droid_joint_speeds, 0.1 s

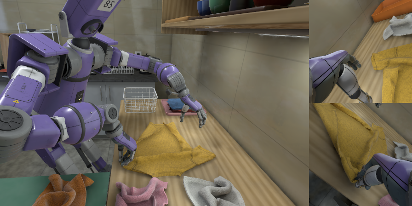R joints 90 61 -97 137 41 -67 56, 337 -140 32, -22 -12 -97, 85 47 -25, 0, tips 15 42 126, 23 53 126, 3 52 127, -13 47 122. L joints 97 47 -82 104 47 -61 51, 573 145 104, 2 0 -100, -98 22 -1, 83, tips 15 2 124, 21 -96 125, 4 -96 125, -12 -97 121. Torso joints 428. Base. Camera 621 -664 528, -27 88 -38, 95 30 4

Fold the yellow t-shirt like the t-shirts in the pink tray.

[-0.04, -0.01, -0.02, -0.03, -0.03, 0.02, 0.00, 1.00, 0.000, 0.000, 0.000, 0.000, 0.000, 0.000, 0.000, 0.000, 0.000, 0.000, 0.000, 0.000, -0.09, 0.56, -0.12, 0.50, 0.27, 0.44, -0.52, 0.14, 0.000, 0.000, 0.000, 0.000, 0.000, 0.000, 0.000, 0.000, 0.000, 0.000, 0.000, 0.000, 0.012, 0.000, 0.000, 0.00]
